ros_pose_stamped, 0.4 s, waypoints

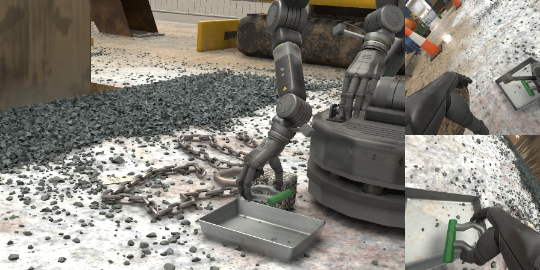R 399 -229 99, -10 10 -99, 79 -60 -13, 69, tips 15 7 125, 24 90 125, 6 92 125, -10 43 56, -22 42 50. L 368 -30 343, 0 0 -100, -100 0 0, 96, tips 15 12 123, 21 -106 124, 4 -106 125, -13 -107 122, -28 -104 102. Camera 1733 432 621, -82 -52 -25, -55 83 5
right_pose: {position: {x: 0.3992, y: -0.2289, z: 0.0986}, orientation: {x: -0.893, y: -0.445, z: 0.021, w: 0.065}}
right_gripper: {position: 0.0693}
right_thumb: {thumb_x: 0.0149, thumb_y: 0.0067, thumb_z: 0.1246}
right_index: {index_x: 0.0240, index_y: 0.0901, index_z: 0.1252}
right_middle: {middle_x: 0.0060, middle_y: 0.0919, middle_z: 0.1253}
right_ring: {ring_x: -0.0099, ring_y: 0.0430, ring_z: 0.0559}
right_little: {little_x: -0.0219, little_y: 0.0416, little_z: 0.0504}
left_pose: {position: {x: 0.3676, y: -0.0301, z: 0.3430}, orientation: {x: 0.707, y: -0.707, z: -0.002, w: 0.000}}
left_gripper: {position: 0.0960}
left_thumb: {thumb_x: 0.0150, thumb_y: 0.0120, thumb_z: 0.1231}
left_index: {index_x: 0.0211, index_y: -0.1057, index_z: 0.1242}
left_middle: {middle_x: 0.0040, middle_y: -0.1062, middle_z: 0.1253}
left_ring: {ring_x: -0.0126, ring_y: -0.1069, ring_z: 0.1215}
left_little: {little_x: -0.0282, little_y: -0.1044, little_z: 0.1022}

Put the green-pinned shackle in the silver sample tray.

right_pose: {position: {x: 0.4205, y: -0.2224, z: 0.0902}, orientation: {x: -0.856, y: -0.512, z: 0.023, w: 0.071}}
right_gripper: {position: 0.0543}
right_thumb: {thumb_x: 0.0181, thumb_y: 0.0496, thumb_z: 0.1153}
right_index: {index_x: 0.0218, index_y: 0.0633, index_z: 0.1223}
right_middle: {middle_x: 0.0057, middle_y: 0.0741, middle_z: 0.1225}
right_ring: {ring_x: -0.0100, ring_y: 0.0432, ring_z: 0.0559}
right_little: {little_x: -0.0213, little_y: 0.0412, little_z: 0.0507}
left_pose: {position: {x: 0.3675, y: -0.0302, z: 0.3432}, orientation: {x: 0.707, y: -0.707, z: -0.001, w: 0.000}}
